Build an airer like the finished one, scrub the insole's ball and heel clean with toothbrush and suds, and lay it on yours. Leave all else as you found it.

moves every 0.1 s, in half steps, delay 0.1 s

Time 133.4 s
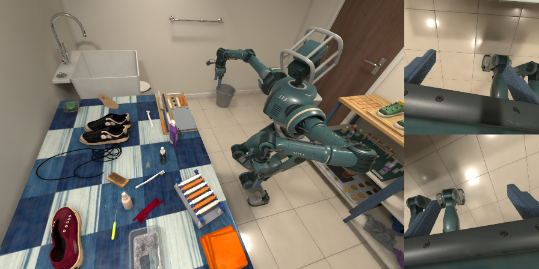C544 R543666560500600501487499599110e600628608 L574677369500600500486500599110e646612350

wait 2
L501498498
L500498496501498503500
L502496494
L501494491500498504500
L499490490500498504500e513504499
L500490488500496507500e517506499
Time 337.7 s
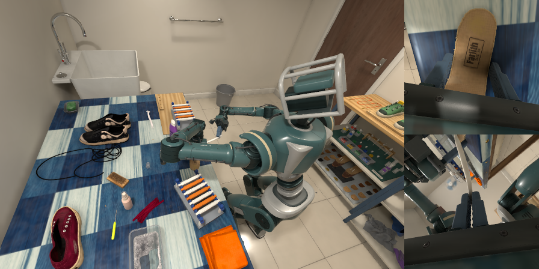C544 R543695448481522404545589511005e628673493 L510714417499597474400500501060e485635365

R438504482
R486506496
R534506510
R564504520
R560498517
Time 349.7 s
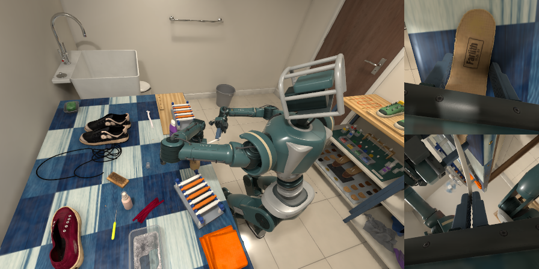C544 R543695443479524405544589513005e630674493 L510714417500597474400500501060e484635365

R434500481
R438504482
R484506495
R534506510
R565504518
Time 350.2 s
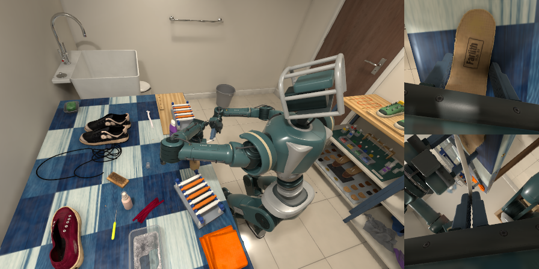C544 R534695441480524405544589513005e620672489 L510714417500597474400500501060e484635365

R561498516
R515496503
R464496489
R435500479
R438504482
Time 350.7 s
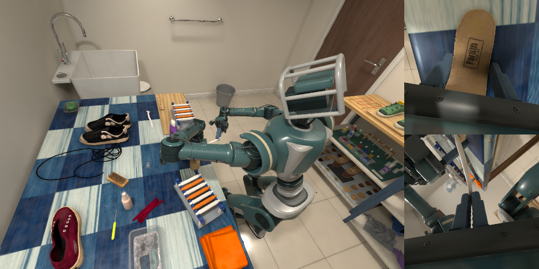C544 R541694443480524405545589513005e627674492 L510714417500597474400500501060e484635365

R472506492
R508506503
R519506507
R511504505
hold
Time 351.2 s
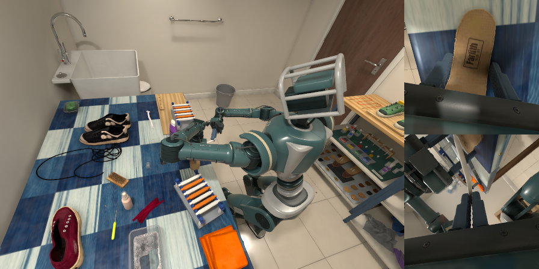C544 R535695441479524405544589513005e622674489 L510714417500597474400500501060e484635365

hold
R541500510e540494526
R570496517
R535496508
R472496492
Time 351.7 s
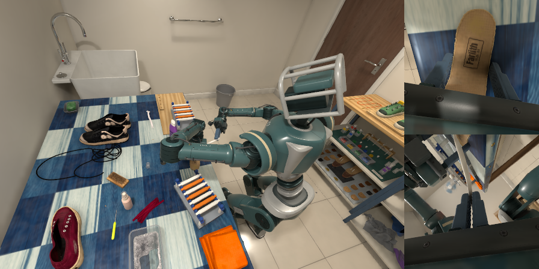C544 R542695443479524405544589513005e630673493 L510714417500597474400500501060e484635365

R436500480
R440502483
R484506495
R534506510
R565504518
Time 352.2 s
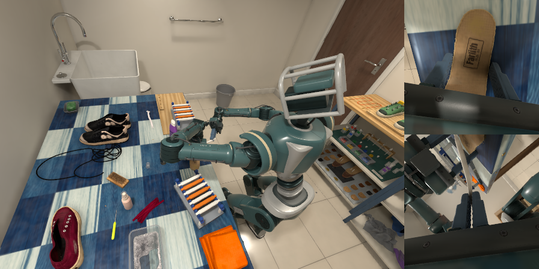C544 R534695440480524405544589513005e620673489 L510714417500597474400500501060e485635365

R560498517
R515496503
R464498489
R436500480
R441502481
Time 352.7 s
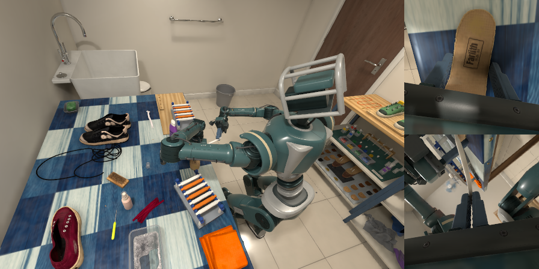C544 R541695442480524405545589513005e627674492 L510714417500597474400500501060e485635365

R484506495e484494495
R534506510
R564504520
R561498516
R515496503
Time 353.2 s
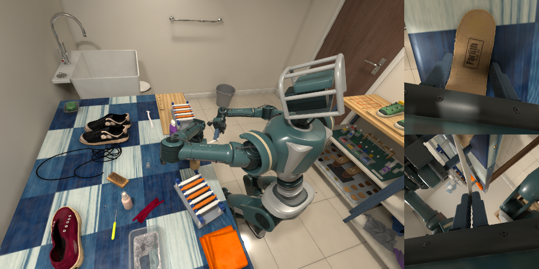C544 R540695442479524405544589513005e628674492 L510714417500597474400500501060e485635365

R465498487
R435500479
R441504481
R484506495
R534506510
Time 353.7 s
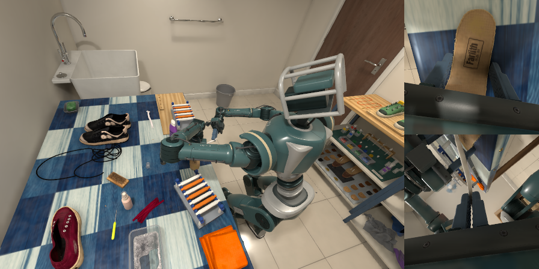C544 R534695439480524405545588513005e621673489 L510714417500597474400500501060e484635365

R562504518e564502534
R560498517
R515496503
R467496488
R436500480
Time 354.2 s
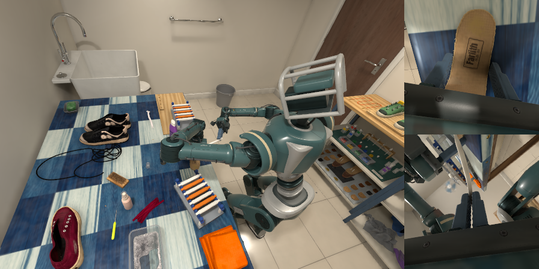C544 R544695442479524405544589513005e631674494 L510713417499597474400500501060e484635365

R440504483
R484506495
R534506510
R562504518
R559498516
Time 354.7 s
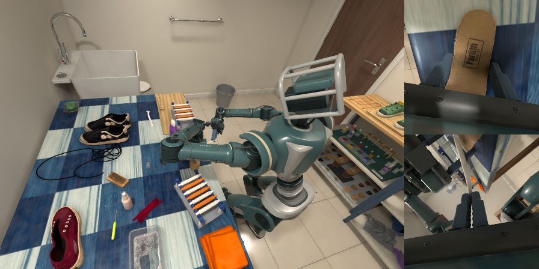C544 R537695440479524405544589513005e624674491 L510714417500597474400500501060e484635365

R516496501
R467498488e463488488
R438500479
R441504481
R486506496
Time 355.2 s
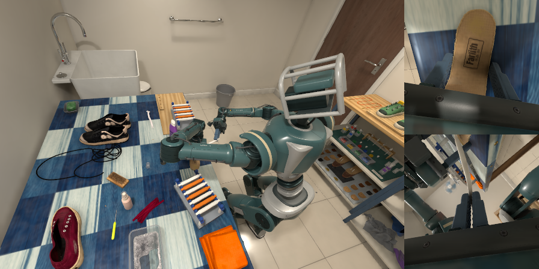C544 R538694440480524405545588513005e624673491 L510714417500597474400500501060e484635365

R533506512
R560502517
R557498515
R516496501
R469498489
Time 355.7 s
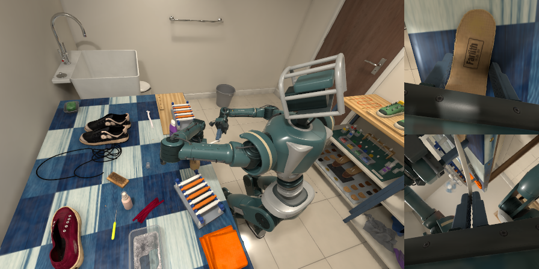C544 R543695441479524405544589513005e631674493 L510714417500597474400500501060e485635366

R439500480
R443504482
R486506496
R532506509e534500522
R560502517
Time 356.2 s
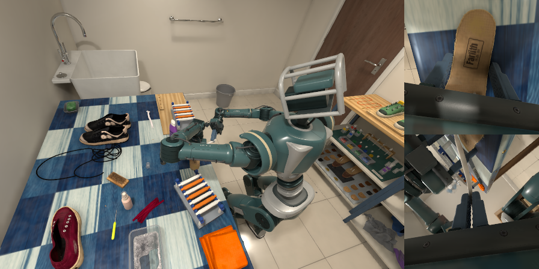C544 R535695438480524405544589513005e622674489 L510714417500597474400500501060e484635365

R556498517
R514496504
R469498489
R441500481
R443504482
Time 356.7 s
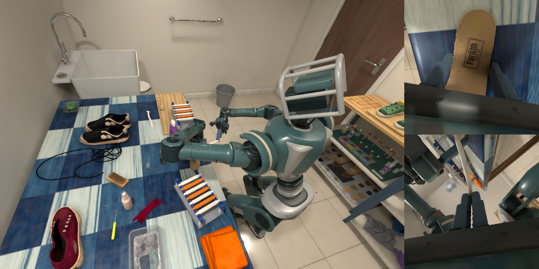C544 R541695440480524405545588513005e628674493 L510714417500597474400500501060e485635365

R474506493
R508506503
R517506506
hold
hold
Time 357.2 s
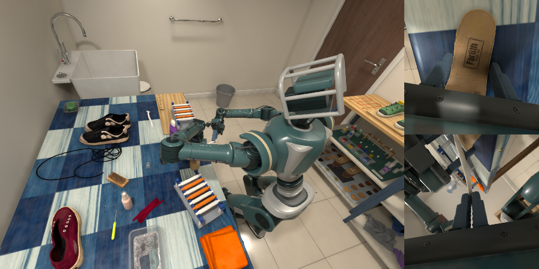C544 R536695438479524405544589513005e623674490 L510714417500597474400500501060e485635365

hold
R538490503
R574478503e576492542
R590472482499510497500e604494546
R581474452499520497500 L500500500500500500504
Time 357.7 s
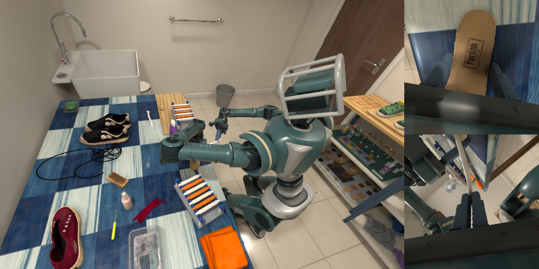C544 R544693439479525405545588513005e631674494 L510714417500597474400500501060e485635365

R575478432501524498500
R570480421500524500500 L501500503500498500500
R561482416500528500500 L505498515500486500500
R549486417500528500500e541476514 L510494528500474500500
R499498440500520500500 L512496536500468500500
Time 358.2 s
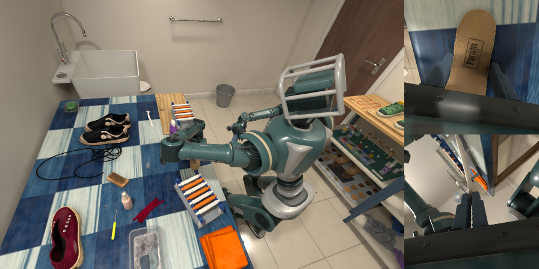C544 R563688422459526412548587504005e655673500 L511713418501597474400500497060e484635366

R447512464498510499500 L512498536500468500500
R417524485 L511502535500468500500
R418524497 L510504533500470500500
R446514503 L508504522500480500500
hold
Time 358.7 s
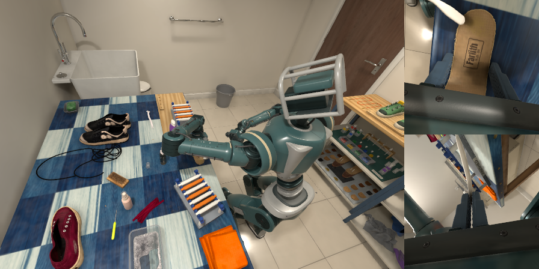C544 R552691413452526416549587499005e644674498 L514713427508596475405499469060e485636374

hold
L500500500
R500502500
R500504500
R500508500
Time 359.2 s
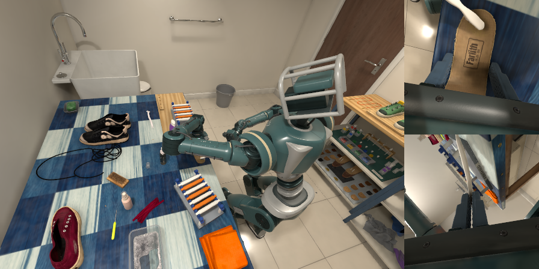C544 R549692414451526417549587499005e642675497 L514714428509597475406499466060e485636375

R500510500
R500512500
R500512500
R500498500
hold
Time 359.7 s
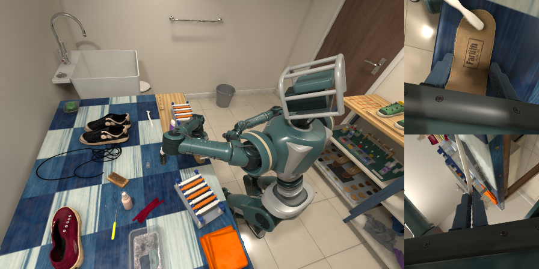C544 R549694413451525416548588498005e643677496 L514713428508597475406499466060e485636375

hold
hold
hold
hold
R518498509500502504500
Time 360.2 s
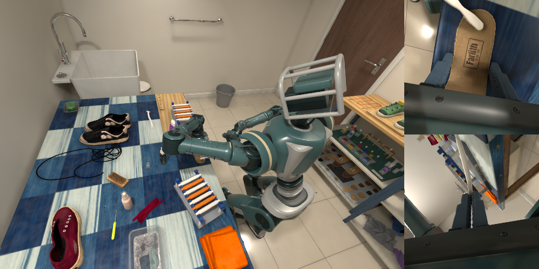C544 R549693413451526417549587499005e642676497 L514714428508597475406499466060e485636375

R531496518498504506500
R514500516
R478504508
R458506502
R462506499
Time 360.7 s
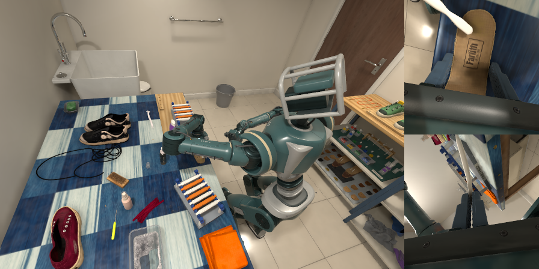C544 R551693416449524417546589497005e646677497 L514714428508597475406499466060e485636375

R493506500
R523506501
R542502498
R537498498
R508496498
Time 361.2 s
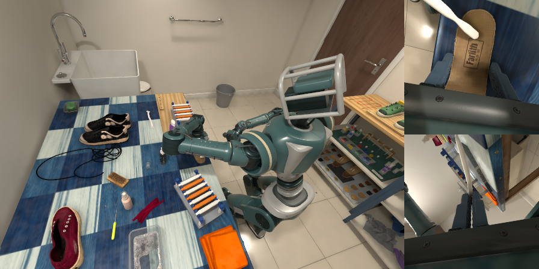C544 R551694416449523417546589497005e647679496 L514714428509597475406500466060e485636375

R477496499
R460498500
R463502502
R492504502
R522504500
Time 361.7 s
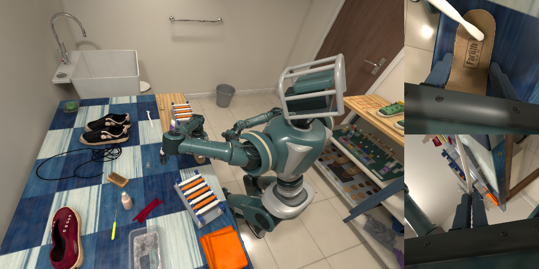C544 R547694416449524417546589497005e643679495 L514714428508597475406499466060e485636375

R540502497e533492512
R538498496e530488512
R509496497e504492505
R477496499e478498498
R458498502e463504491
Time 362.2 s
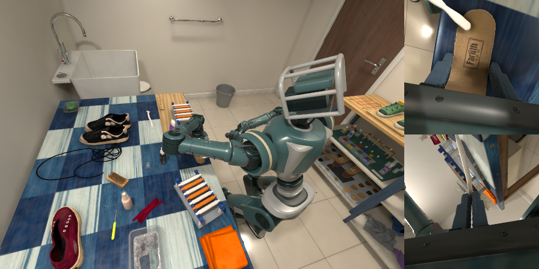C544 R553694415449524417546589497005e648677497 L514713428508597475406499466060e485636375

R461502501e468504491
R491504499
R524506499
R542502498
R538498496
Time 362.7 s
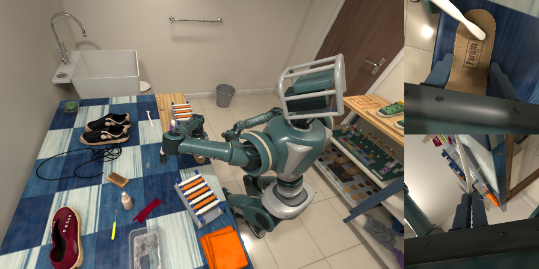C544 R548694415449524417546589497005e644678496 L514714428509597475406500466060e485636375

R509496497
R477496499
R460498500
R461502501
R490504501
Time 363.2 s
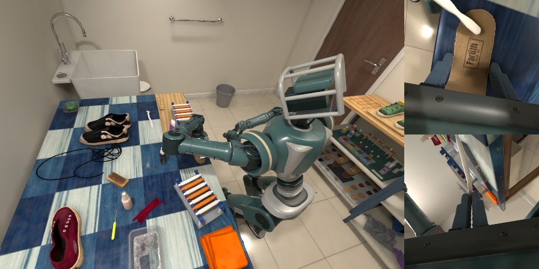C544 R548694415449524417546589497005e644678496 L514714428508597475406499466060e485636375

R523504498
R543502497
R540498497
R508496498
R477496499
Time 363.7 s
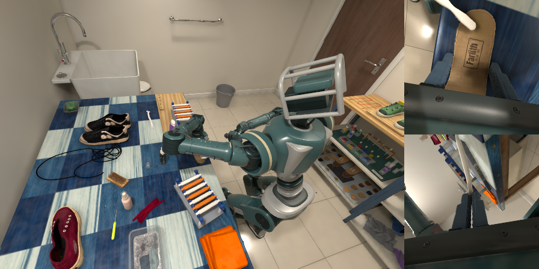C544 R553694415449524417546589497005e647678496 L514714428509597475406500466060e485636375

R458500499
R461502501
R490504501
R524504499e519496507
R543502497e535492513
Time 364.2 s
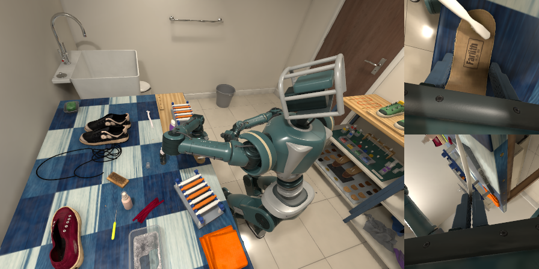C544 R546694414449524417546589497005e642679495 L514714428509597475406500466060e485636375

R540498497e530490512
R508496498e504494505
R477496499e477500495
R458498499e462502489
R462502499e469504489
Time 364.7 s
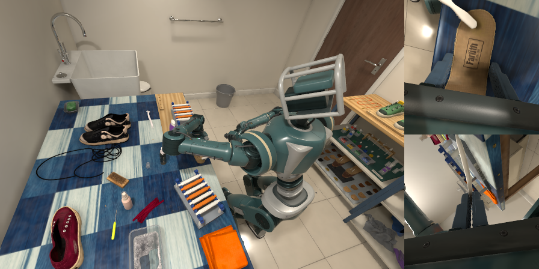C544 R551694414449524417546589497005e645677496 L514713428508597475406499466060e485636375

R490504501e493504496
R523504501e521502504
R542502498e536496511
R538498496e531494511
R508496498e504494505
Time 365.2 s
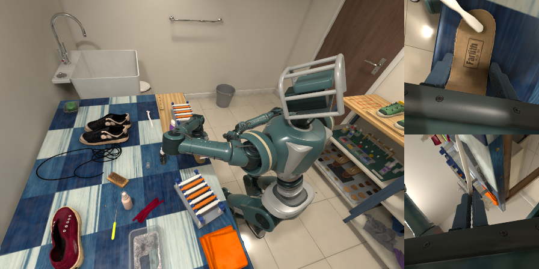C544 R551694414449523417546589497005e645678496 L514714428509596475406500466060e485636375

R477496499e479500496
R458498502e464504489
R461502501e469506489
R483506501e487504494
R507504500e506500502
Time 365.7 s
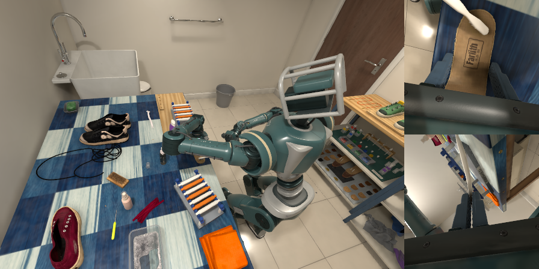C544 R546694414449524417546589497005e641678495 L514714428508597475406499466060e485636375

R513504501e512500503
Re505498503
hold
hold
R525500497
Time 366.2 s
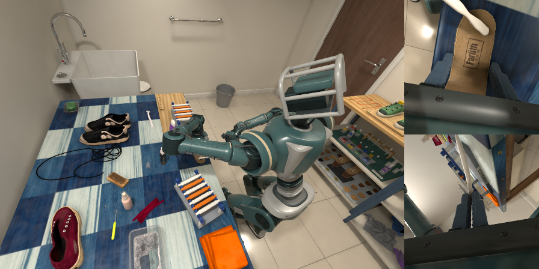C544 R547694414449523417546589497005e642679495 L514714428509597475406500466060e485636375

R544498495
R522496495
R481496500
R458498502
R463502502
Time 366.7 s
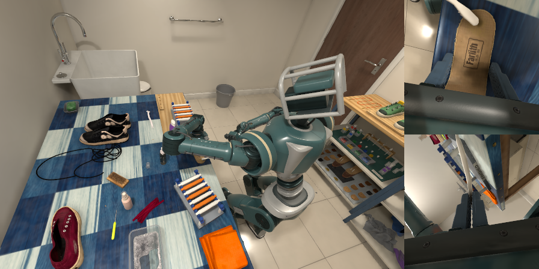C544 R551694413449524417546589497005e645677496 L514714428508597475406499466060e485636375

R493506500
R522506500
R542502498
R540496497
R509496497
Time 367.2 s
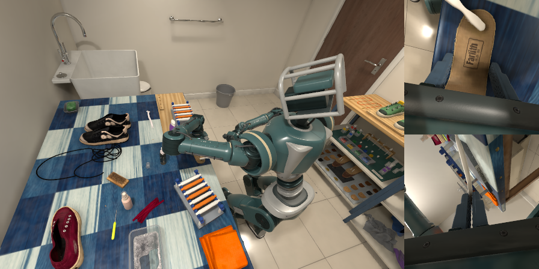C544 R550694413449523417546589497005e645679496 L514714428509596475406500466060e485636375

R477496499
R457498501
R461502501
R492506502
R523506501e520498506
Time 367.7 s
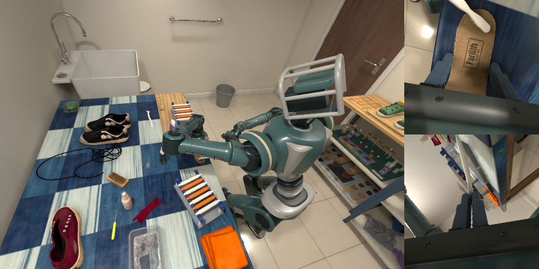C544 R546694413450524417546589497005e641678495 L514714428508597475406499466060e485636375

R542502498e532490513
R538496496e527488513
R509496497e504492505
R477496499e479500496
R458498499e463504491
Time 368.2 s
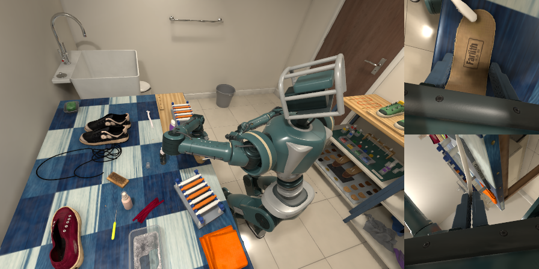C544 R553694413449524417546589497005e646677497 L514713428508597475406499466060e485636375

R461502501e469506489
R493506500e495504497
R524506499e521500504
R542502498e534496510
R538498496e528490511
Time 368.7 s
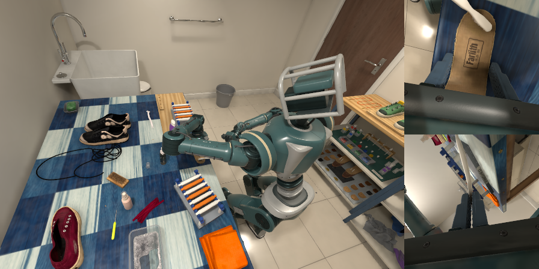C544 R548694413449523417546589497005e643678495 L514714428509597475406500466060e485636375

R509496497e503492507
R478496498e478498498
R458498499e464504489
R461502501e470506488
R490504501e493504496
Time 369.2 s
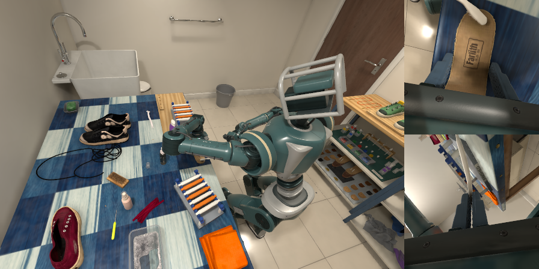C544 R548694412449524417547588497005e642678496 L514714428508597475406499466060e485636375

R523506501e520502506
R542502498e533494512
R540498497e530492512
R509494497e504492505
R477496499e477498495
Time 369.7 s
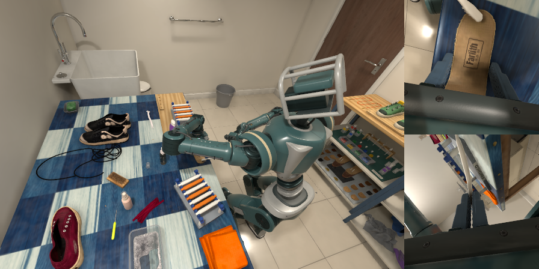C544 R552694412449524417546589497005e646677496 L514713428508597475406499466060e485636375

R458500499e464502489
R462504499e469506489
R490504501e493504496
R523506501e520500506
R542502498e533494512
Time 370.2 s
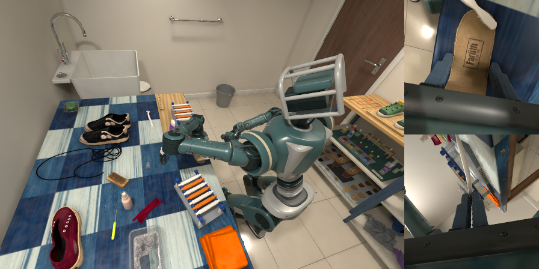C544 R546694411449523417546589497005e640678495 L514714428509597475406500466060e485636375

R538498496e527490513
R508494498e501492506
R478496498e479498496
R460498500e466504490
R462502499e470506488
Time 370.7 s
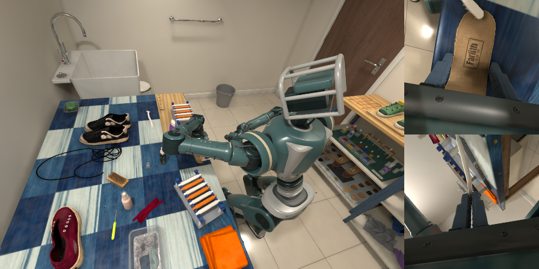C544 R551694411449524417547588497005e643677496 L514714428508597475406499466060e485636375

R490506501e493504496
R522506500e520500506
R542502498e533496512
R539498499e528492511
R510496499e504492505
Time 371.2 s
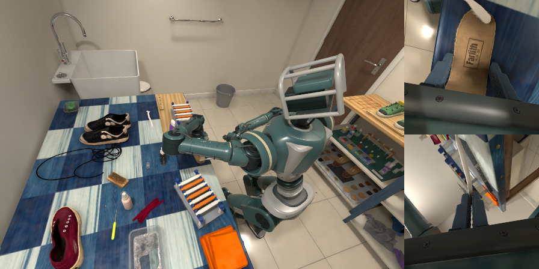C544 R550694411449523417545589497005e644678496 L514714428509596475406500466060e485636375

R477496499e479498496
R460498500e466502490
R461502501e469506489
R483504501e487506494
R506506502e507504500
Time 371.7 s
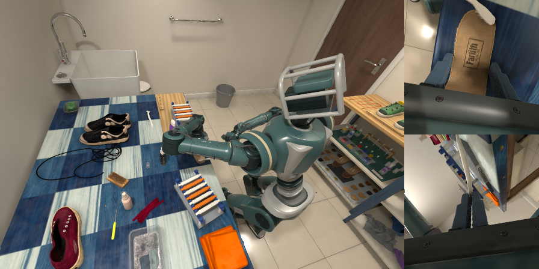C544 R546694411450524417546589497005e640678495 L514714428508597475406499466060e485636375

R513506499e511500502
Re503498502
R503502499
hold
hold
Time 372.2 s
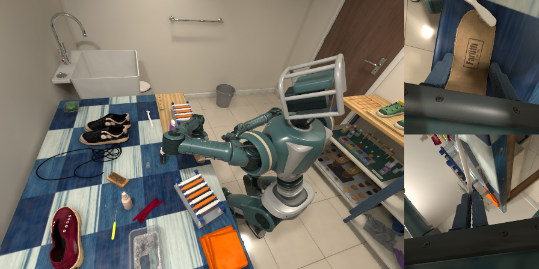C544 R547695411449523417545589497005e641679495 L514714428509596475406500466060e485636375

R525480506
R545460512501498498500
R547452519509494508500
R539462518520486517500
R528472516528482523500
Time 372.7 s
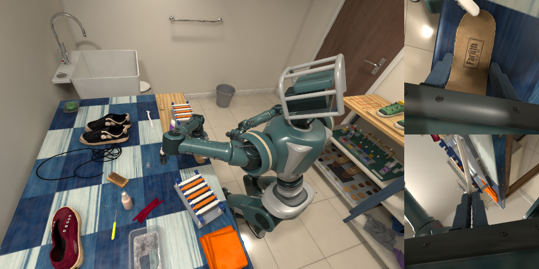C544 R554689413450525417545589500005e646673499 L514713428508597475406499466060e485636375

R519478515531480525500e502464516
R516480515533478526500e500466514
R518480516533478526500e501466513
R518478516533478526500e501466513
R518476516532478528500e500462512
